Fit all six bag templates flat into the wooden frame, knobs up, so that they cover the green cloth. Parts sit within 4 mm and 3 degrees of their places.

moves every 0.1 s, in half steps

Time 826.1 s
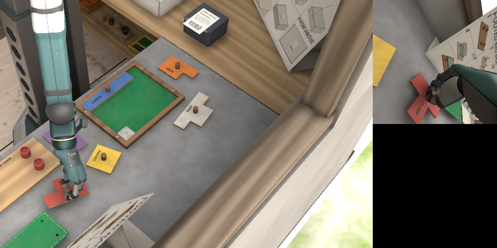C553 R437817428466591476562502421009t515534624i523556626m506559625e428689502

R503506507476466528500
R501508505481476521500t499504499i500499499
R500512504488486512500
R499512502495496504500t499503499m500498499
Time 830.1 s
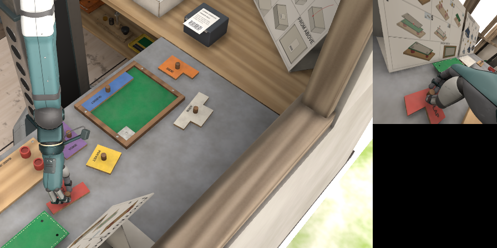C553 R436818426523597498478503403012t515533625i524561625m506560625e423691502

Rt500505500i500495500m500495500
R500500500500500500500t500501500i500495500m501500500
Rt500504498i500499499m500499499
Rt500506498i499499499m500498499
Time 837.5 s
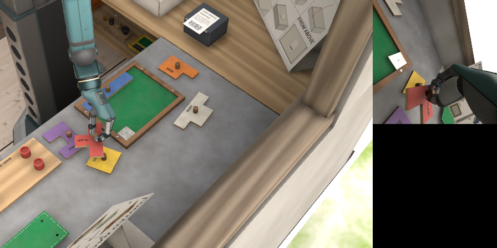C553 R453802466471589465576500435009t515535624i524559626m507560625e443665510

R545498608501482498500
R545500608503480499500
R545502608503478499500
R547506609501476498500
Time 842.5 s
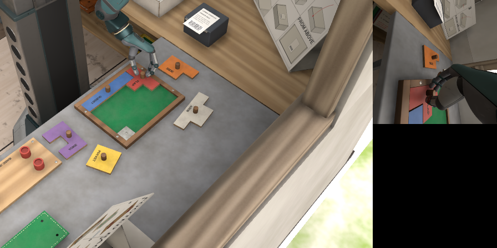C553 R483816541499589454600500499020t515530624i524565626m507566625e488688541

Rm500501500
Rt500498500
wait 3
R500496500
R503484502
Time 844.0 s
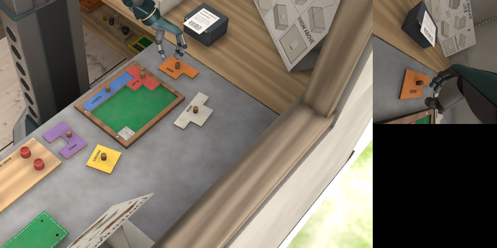C553 R508806552507589456598503522025t515526624i524567626m507567625e494670560

R535528519503494499500
R515518509500496500500
R504508505500498500500
hold
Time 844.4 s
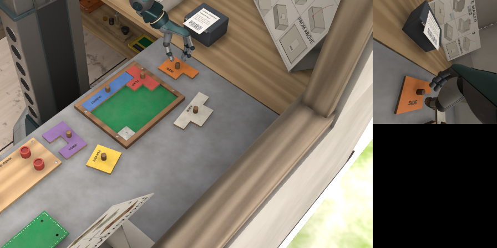C553 R512810554509590456597503525025t515526624i524567626m507567625e495674562

hold
hold
R500506500
R500516500
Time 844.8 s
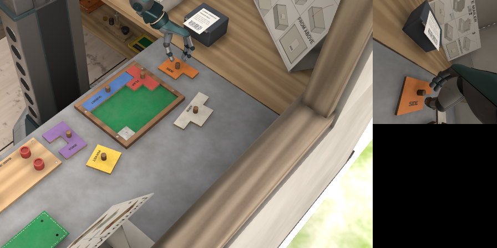C553 R513811555509590457597503525025t515526624i524567626m507567625e496674562

R500524500
R500528500
R500526500
R499520502t500504500i500494500m500495500
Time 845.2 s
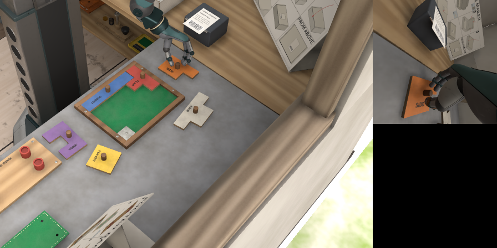C553 R513817555509590457597503525025t515527624i524567626m507567625e496680562

R499510502
R500504500t500504500i500494500m500495500
R500502500t500504500i500496500m500495500
R500502500i500494500m500495500
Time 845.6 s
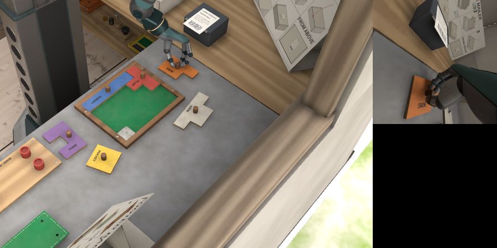C553 R513818555509590457597503525013t515532624i524560626m507560626e497682562

Rt500503500i500494500m500495500
Rt500499500m500494500
Rt500503499i499498499m500499499
Rt501506499i499498499m500499499
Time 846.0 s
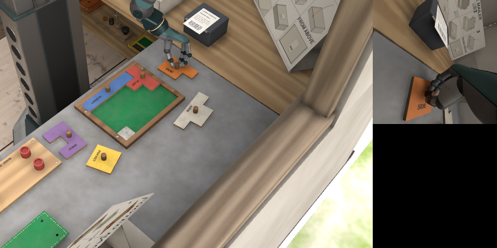C553 R513818555509590457597503525011t515531624i524556626m507557626e497682562

R500496500
R500492500504506500500t501507499i500497499m500498499
R502492497517520503500m500497499
R503492495530534504500
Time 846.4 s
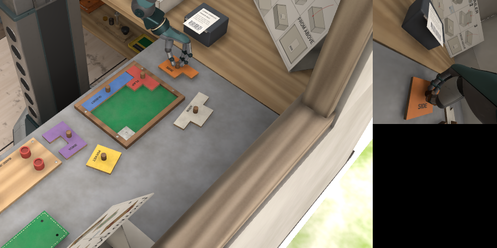C553 R513817555503593464599502515009t515533625i525556626m507558626e496680562

R501494494536544503500
R502496492538550499500
R502498492537554496500
R500498493536554494500
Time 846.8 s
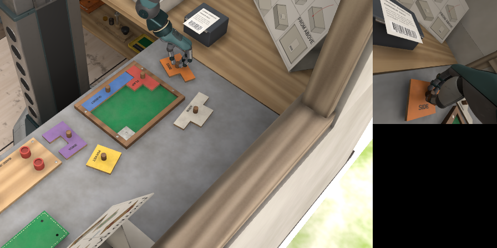C553 R513817554496600493597502477009t516533625i525556626m507558626e495676559

R497500493534554490500
R497500493532554486500t500504499
R495500492532554482500
R494502494529554478500i499498500
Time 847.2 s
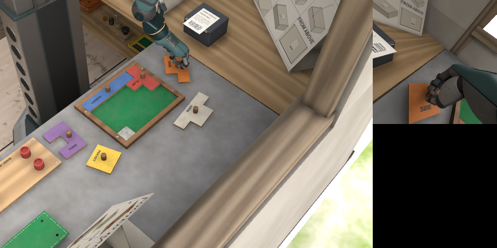C553 R513817554510598517580502440009t515533625i524556626m507558626e494677555

R493502496530552474500
R492502498527548470500t500505498
R490506497525542470500
R492508498519534472500
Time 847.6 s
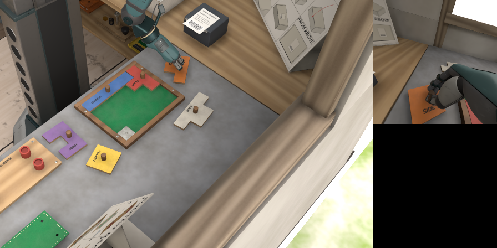C553 R512817554538588528555503417009t515532624i524556626m507558626e494685553

R496510500511520481500t500505499
R498510499
R500506500501502498500
hold
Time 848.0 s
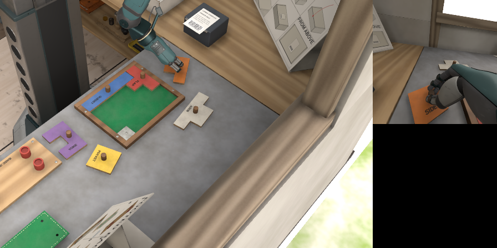C553 R512818554545584529550503414009t515532624i524556626m507557626e494690552

hold
Rt501504499i500498499
Rt500501500i500499500m500499500
Rt500499500i500501500m500501500
Rt500497500i500503500m500503500
Rt500495500i500505500m500506500
hold
Rt500500499i499506500m500504500
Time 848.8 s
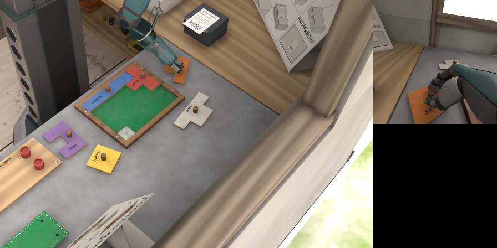C553 R512819554545585529550503414019t515527625i524561626m507563626e494690552

Rt500502500
Ri500502499
hold
Rt500506500i500493500m499494500
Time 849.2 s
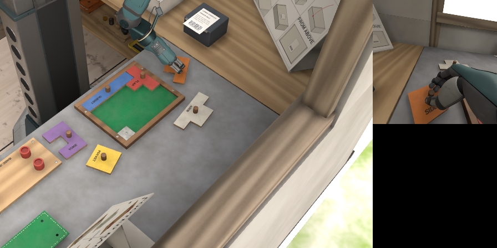C553 R512819554545585529550503414020t515529625i524564625m507564626e494690552

Ri500495500
Rt500506500i500494500m500494500
Rt500499500i500493500m500494500
Ri500495499m500499499
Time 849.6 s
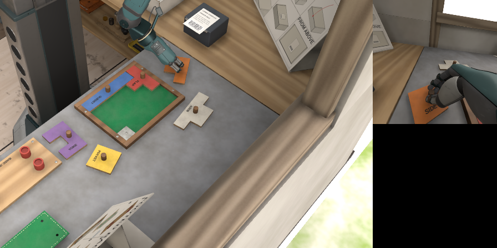C553 R512819554545585529550503414011t515531625i525557626m506558626e494690552

Rt501507498i499498498m500498498
R500498500t501512497m500498498
R498482499
R497462493500502500500t500509498i499497499
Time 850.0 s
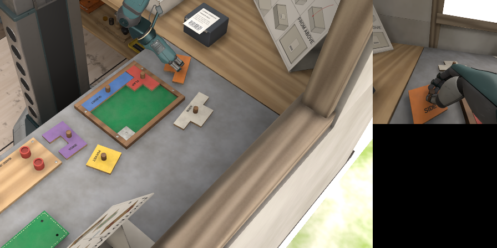C553 R512817554545585529550503414009t515534624i524558625m507559625e493689552

R485446475500508500500t500507498
R471440450500516500500
R460450427500524500500
R448466411500528500500
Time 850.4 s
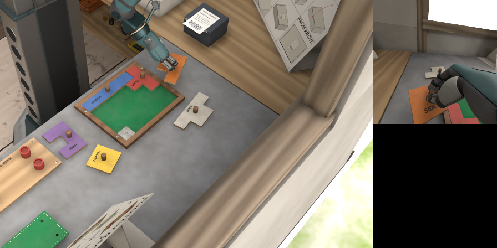C553 R505805541548585522538503407009t515534624i524558625m507559625e488677544

R443480401500532500500
R441490395500532500500
R441502395499532502500
R440510397499530502500
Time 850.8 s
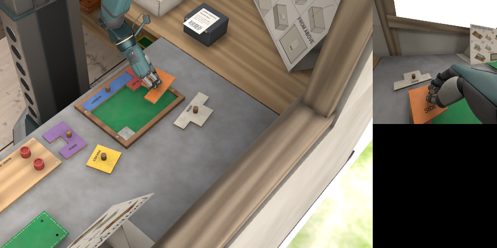C553 R494803519552585510514503401009t515534624i524558625m507559625e475674528

R443522401499528502500
R448532411499526502500
R464534439500516500500
R479532469500508500500
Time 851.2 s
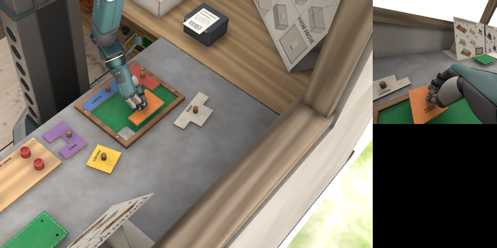C553 R485810503553585502499503400009t515534624i524558625m507559625e464678518

R488520488
R494508494
hold
R498500499500500500500
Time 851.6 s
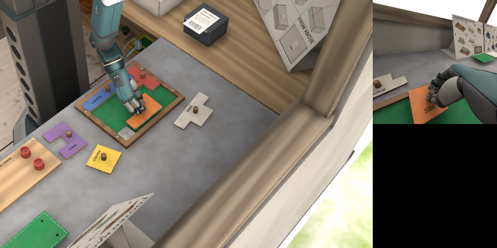C553 R484812502552585501498503400009t515534624i524558625m507559625e463681517

hold
hold
R500502500498498503500
R501506498497494505500
R502506497497494505500
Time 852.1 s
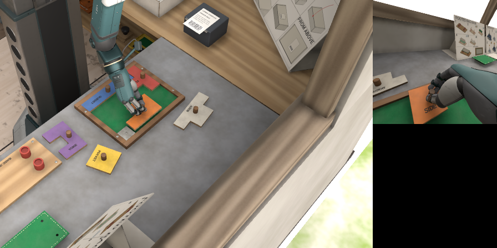C553 R484813501550587501501501400009t515534624i524558625m507559625e463681517

R502506497497494505500
R501506503
R499506506
R498510503
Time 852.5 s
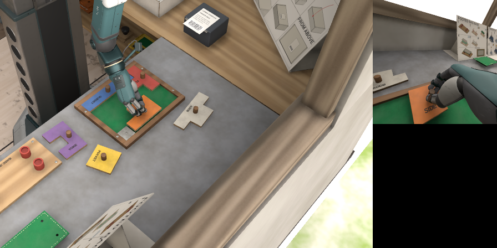C553 R484814502549587501503500400009t515534624i524558625m507559625e464683517

R499512502
R499512502
R500510500
R502506497
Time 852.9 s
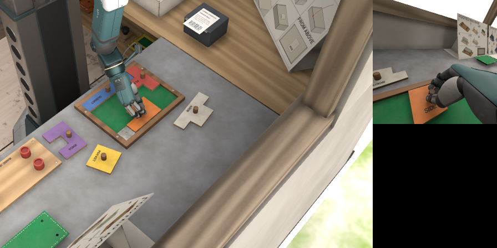C553 R484817502549587501503500400009t515534624i524558625m507559625e464685516

R502502497
R502500497
hold
R501500498
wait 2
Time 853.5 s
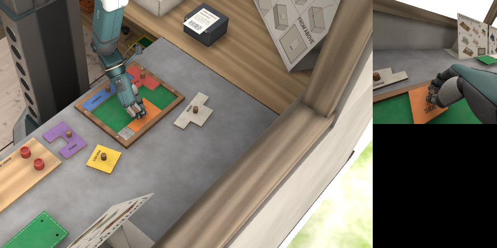C553 R485817501549587501503500400010t515533625i524558625m507559625e464685516

Rt499506498i500498499
Rt500502500i500499500m500499500
Rt500499500i500501500m500501500
Rt500497500i500503500m500504500
Rt500495500i500506500m500506500
Rt500493499i500509500m500508500
Rt500495500
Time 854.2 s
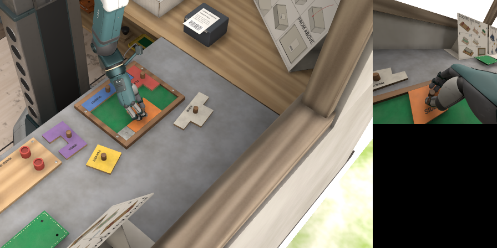C553 R485817501549587501503500400024t515527624i524565625m507566625e464685516

Rt500498500i500504500m500503500
hold
hold
R500496500
R498482496499500502500
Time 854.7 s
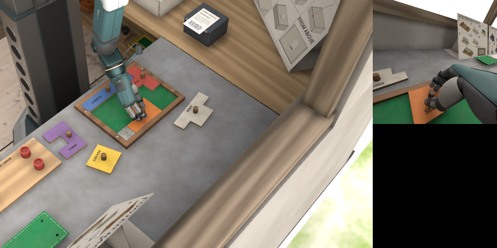C553 R485816501549587501503500400026t515526625i524567625m507567625e464685516

R494464490500500504500
R482450468501500510500
R466444445501500517500
R454454424500498523500
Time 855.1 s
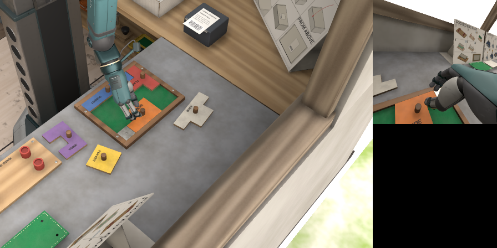C553 R479805492540592502503501400026t515526625i524567625m507567625e458672515

R447470413500494528500
R442486405500490531500
R442498402500486531500
R442510405499484530500
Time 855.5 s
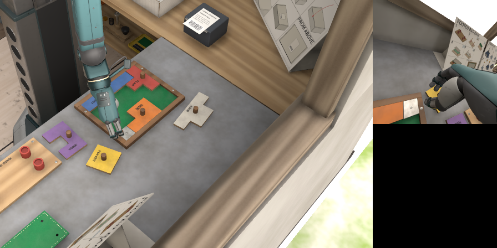C553 R467804471519598504512502401026t515526625i524567625m507567625e446665511

R445520413498482527500
R458528438498486520500
R475532464498492511500
R487520483497496505500
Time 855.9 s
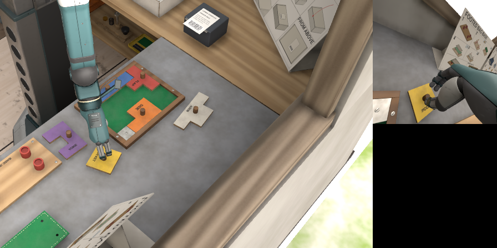C553 R459810460506600504520503402026t515526625i524567625m507567625e440671507

R494508494
hold
R497500501
hold
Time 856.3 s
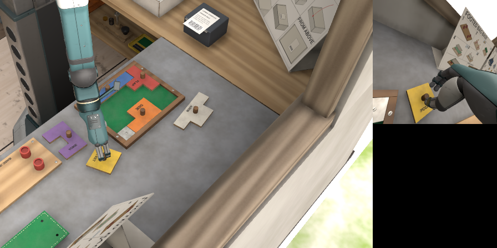C553 R459810459506600503521502402026t515526625i524567625m507567625e439672507

hold
R500508500
R500516500
R500524500
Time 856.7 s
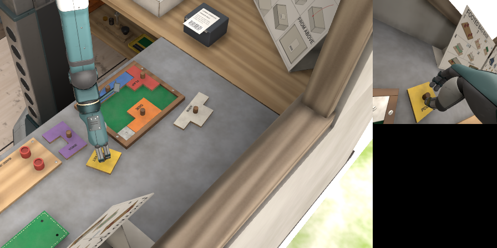C553 R459813459506600503521502402026t515526625i524567625m507567625e439674507

R500528500
R500526500
R500520500t500507500i500495500m500495500
R500512500
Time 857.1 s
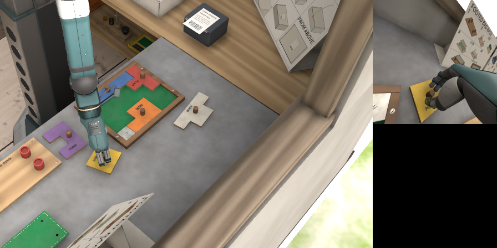C553 R459818459506600504521502402021t515529625i524565625m507565626e440679506

Rt500506500i500495500m500495500
R500502500t500505500i500495500m500495500
Rt501503499i500499500m500499499
Rt501505498i499498499m500497499
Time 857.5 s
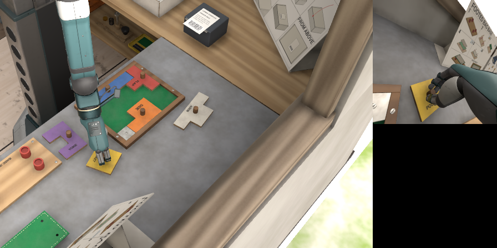C553 R459818459506600503521502402012t515534624i524561625m507561625e440680506

Rt500504499
R500496500502498501500
R500492500501496503500
R502492501497482512500i500499500
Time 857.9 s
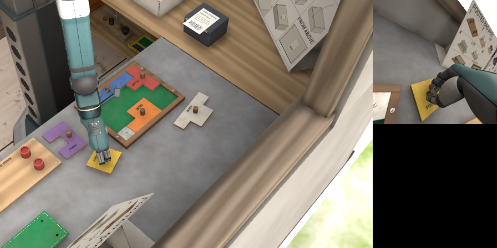C553 R459818459505600504522503402010t515535624i523560625m507560625e440679506

R503494502493468519500
R505498503489458526500
R505500503487452530500
R506500506484450530500
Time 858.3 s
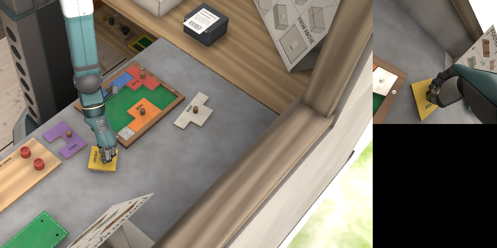C553 R459817459483598492554503416010t515535624i523560625m507560625e442678506

R506500506480452530500
R503502507474454529500
R503504507472456528500
R503506507474464524500
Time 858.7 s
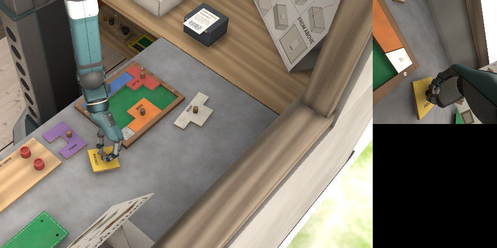C553 R459817460470589466579503438010t515535624i523560625m507560625e444680507

R501508505478474517500
R500508504487486511500
R499510502495494504500
R500506500
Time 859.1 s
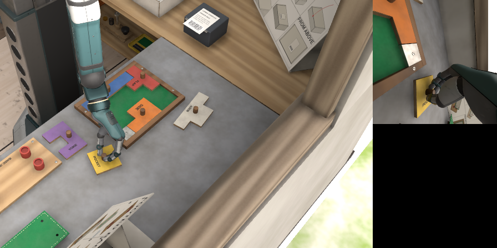C553 R459819460469584455584503446010t515535624i524560625m507560625e445684507

hold
hold
R499494497505506496500
R499488495510512492500
R495486492514520488500
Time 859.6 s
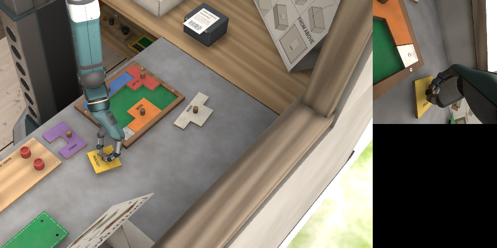C553 R459818460469586460582502443011t515535624i524560625m507560625e445682507

R493488491518524485500
R499496495512516491500i500498500
R502506501t500504499
R502512504m500497499
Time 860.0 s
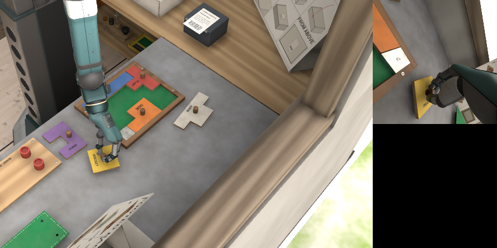C553 R459817459472591471575502434010t515535624i524560625m507560625e444680507

R504512505500498500500
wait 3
Rt500503499m500499499
Rt500501500i500499500m500499500
Rt500499500i500501500m500501500
Rt500497500i500503500m500503500
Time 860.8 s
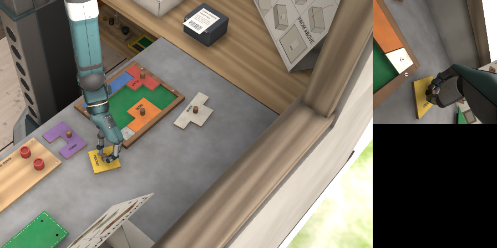C553 R459819460472591471575503434011t515534625i524560626m507560625e444682507

Rt500495500i500506500m500505500
Rt500492500i500507500m500507500
Rt500494500i500504500m500505500
Rm500502500
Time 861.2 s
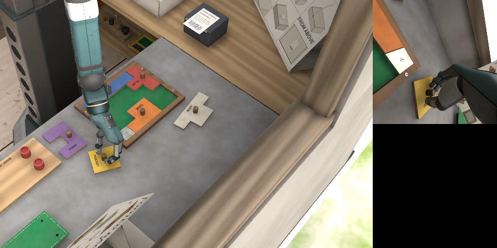C553 R459819460472591471575503434025t514527625i524567625m507567625e444682507

Rt501499500
hold
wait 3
R500498500499502497500
R501496498498504496500t500506500i500495500m500495500
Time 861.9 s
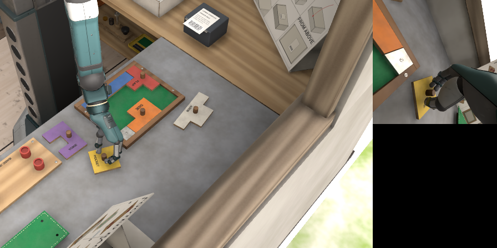C553 R459818460472592471575501434026t515526625i524567626m507567625e444682507

R501498498497502498500
R500500500498500499500t500506500i500494500m500495500
Rt500505500i500495500m500495500
Rt500503499i500498499m499498499
